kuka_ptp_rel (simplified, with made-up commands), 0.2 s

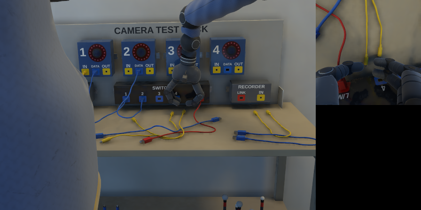R joints 88 48 -106 73 -62 4 44, 922 -465 841, 15 10 -98, 28 95 14, 22, tips 0 -23 159, 15 22 160, -15 22 160. Torso joints 746. Camera -501 -284 1294, 95 -5 -30, -6 -100 -3

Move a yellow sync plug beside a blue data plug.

PTP_REL {A1 -0.32, A2 0.05, A3 0.03, A4 0.10, A5 0.26, A6 -0.19, A7 0.03}
GRIP(22.5)
